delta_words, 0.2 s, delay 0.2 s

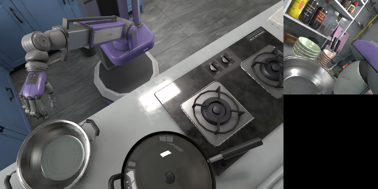R -338 574 210, 9 85 -51, -4 -51 -86, 43, tips 15 18 122, 21 77 123, 4 77 123, -12 78 120, -28 79 107. Camera 1574, -3 91 42, 100 3 0

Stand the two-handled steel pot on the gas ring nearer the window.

R left 23 down 28 away 2 tipnear 7 ccw 8 tipleft 9 open 1t500500500i500500500m500500500r500500500l500500501
